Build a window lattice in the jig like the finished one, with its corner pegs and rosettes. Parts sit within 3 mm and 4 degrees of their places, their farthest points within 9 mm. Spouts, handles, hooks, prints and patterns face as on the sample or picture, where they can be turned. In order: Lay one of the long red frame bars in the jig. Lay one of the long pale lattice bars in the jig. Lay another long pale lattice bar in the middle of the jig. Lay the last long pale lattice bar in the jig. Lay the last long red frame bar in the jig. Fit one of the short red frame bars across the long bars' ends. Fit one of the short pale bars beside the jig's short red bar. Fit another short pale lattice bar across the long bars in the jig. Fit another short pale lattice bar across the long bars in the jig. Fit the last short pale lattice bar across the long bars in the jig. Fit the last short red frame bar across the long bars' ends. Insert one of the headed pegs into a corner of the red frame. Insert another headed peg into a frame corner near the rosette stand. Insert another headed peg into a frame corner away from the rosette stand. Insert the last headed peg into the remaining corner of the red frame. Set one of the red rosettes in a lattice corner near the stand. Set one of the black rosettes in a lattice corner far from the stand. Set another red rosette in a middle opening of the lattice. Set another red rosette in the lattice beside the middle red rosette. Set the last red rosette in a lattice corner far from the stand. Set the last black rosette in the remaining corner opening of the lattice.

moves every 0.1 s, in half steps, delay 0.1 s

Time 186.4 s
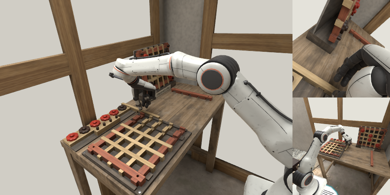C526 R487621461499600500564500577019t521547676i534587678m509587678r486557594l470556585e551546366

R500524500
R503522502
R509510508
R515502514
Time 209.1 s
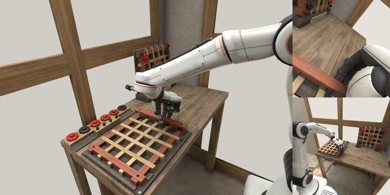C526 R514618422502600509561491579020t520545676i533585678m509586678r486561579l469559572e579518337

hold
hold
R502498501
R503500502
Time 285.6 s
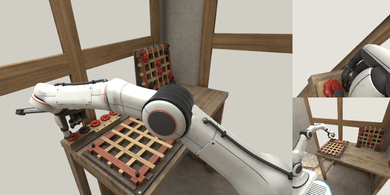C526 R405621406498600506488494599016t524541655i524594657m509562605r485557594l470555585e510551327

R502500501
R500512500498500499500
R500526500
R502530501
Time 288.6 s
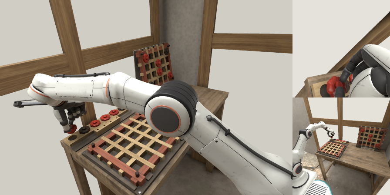C526 R412612403497600506488494599004t524547655i525583657m509563594r486559584l470558576e517542324

R588492463499502502500t501504498i501496498m500500501
R594496461498502503500m500500499r499501499l500501499
R601498458t501505498i501495498m500501497r499501497l500501498
R602500456499500502500t500506498m500501496l500501497
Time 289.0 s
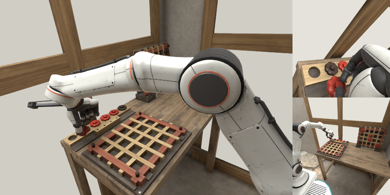C526 R431611394494600506489494599004t525547655i526583657m509563594r486559583l469558575e535526316

R596502457499500502500i501494498r500501497
R585508464499502502500i501494497m500501497r500502498l500501498
R553522477
R525530490
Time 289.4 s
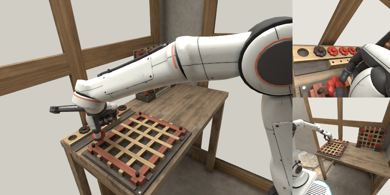C526 R447613387491599506489493599005t524547655i526582657m509564590r486561580l469559573e551518308

R507520497
R503506499
hold
hold
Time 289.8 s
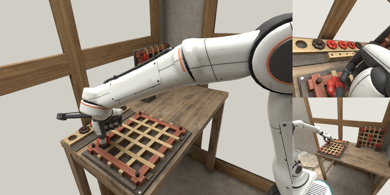C526 R449617386492600505489494599005t524547655i526582657m509564589r486561580l469559573e550518309

hold
hold
R502502501498502499500
R502506504
R502510504498502499500
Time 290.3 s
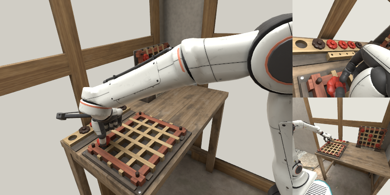C526 R449617386493600505490495599005t524547655i526582657m509564589r486561580l469559573e549519309

R503510499
R501508498
R503508499
R503508499
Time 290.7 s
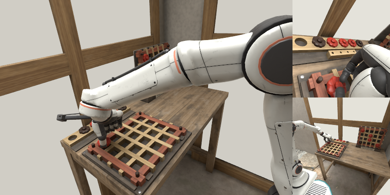C526 R449620386493600504491495599005t524547655i526582657m509564589r486561580l469559573e548519310

R503506499
R502504501
R502504501
hold
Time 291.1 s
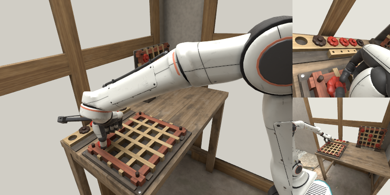C526 R449621386493600504491495599005t524547655i526582657m509564589r486561580l469559573e548519310

hold
R503502499
R503504499502502501500
R501506498
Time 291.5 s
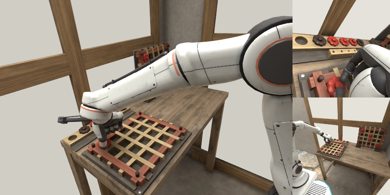C526 R449621386493600504491495599005t524547655i526582657m509564589r486561580l469559573e548519310

R501508498
R502510501
R502512501
R503512499
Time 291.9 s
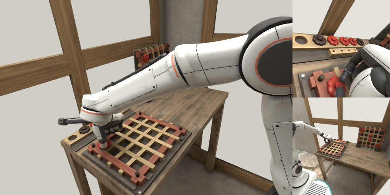C526 R449623386493600505492494600005t524547655i526582657m509564589r486561580l469559573e547520310

R503512499
hold
R503512499
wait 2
R503506499t501503499i500497499
R503500499t500499500i500499500
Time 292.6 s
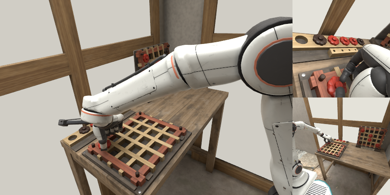C526 R449623386492600505492494599005t524547654i526583656m509564589r486561580l469559573e547520310

R503498499i500501500
R503492499t500498500i500502500
R499474502t500497500i500503500
R492460509t500495500i499507500m500499504r500499502l500499502
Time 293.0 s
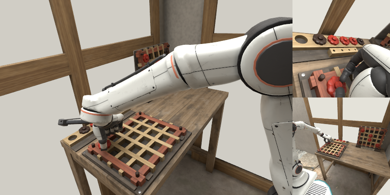C526 R449622386493600505492495600007t524546654i525584656m509564589r486561580l469559573e548519310

R469468530498500499500t500495500i499508500m500499508r500500505l501497507
R445488553499498497500t500497500m500499508r500497508l501498505
R431498567500498496500m500500509r500499504l502497505
R426498574502498497500m500499507r500496506l501498504
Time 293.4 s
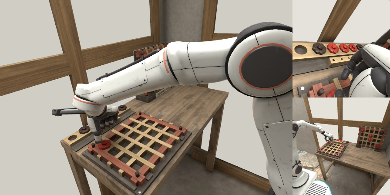C526 R438617397495600504491495599016t524541654i524592657m509563598r486559587l469557578e538525316

R423498576501498498500m500499507r500497505l501498504
R422500574501498498500
R429498571503498499500r500500503l501500502
R437500562503498499500r500501502l500501502
